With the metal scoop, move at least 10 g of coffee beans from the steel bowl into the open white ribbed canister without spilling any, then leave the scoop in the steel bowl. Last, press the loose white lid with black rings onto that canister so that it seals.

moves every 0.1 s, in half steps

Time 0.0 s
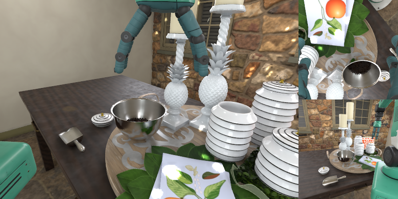C522 R506512327500600500400500503126t518426647i518574647m482574647r482426647e440424300

Rt500501500i500499500m500499500r500501500
R490510508500498500500t500512500i500488500m500488500r500512500
R476526520498492500500
R454550540498486502500t500511499i500489499m500489499r500511499
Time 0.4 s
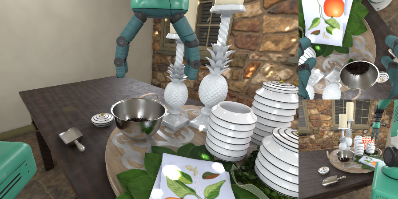C522 R503515330500600499400500500109t518437647i518563647m482563647r482437647e440424300

R435570557496480504500t500507499i500490499m500490499r500510499
R423582567496476504500t500506500i500489500m500489500r500511500
R421586569496474502500t500505500i500488500m500488500r500512500
R421588569496474504500t500506500i500488500m500488500r500512500
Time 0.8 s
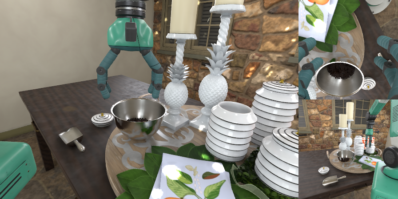C522 R488531342498600496401498484089t518445647i518550647m482550647r482450647e440425306

R421586569496476504500t500507500i500488500m500488500r500512500
R421586569496476504500t500508500i500488500m500488500r500512500
R419586569498476504500t500509500i500488500m500488500r500512500
R421586569498474504500t500509500i500488500m500488500r500512500
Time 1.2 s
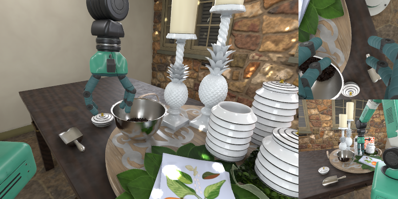C522 R472549356497600492406494468065t518455646i518536647m482536647r482464647e443429319

R421586569496474504500t500509500i500488500m500488500r500512500
R421586569496476504500t500511500i500495500m500495500r500505500
R421586569496476504500t500512500i500495500m500495500r500505500
R421586569498476504500t500512500
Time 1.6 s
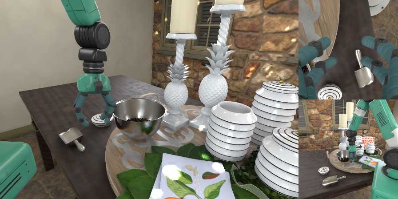C522 R457566369496599488413491452044t518468647i518528647m482528647r482472647e443437339

R421586569498474504500t500503499i500492498m500492498r500508498
R421586569498476504500t500510497i500481494m500481494r500519494
R421586569496476504500t500504499i500495499m500495499r500505499
R429576561496478504500t500511498i500490497m500490497r500510497
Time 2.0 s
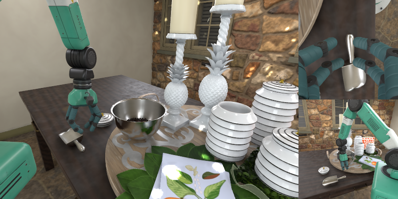C522 R441583383496599484423487438023t518477645i518516644m482516644r482484644e437451359

R444560549498482504500t500498502i500511503m500511503r500489503
R468534528500490502500
R486514512
hold
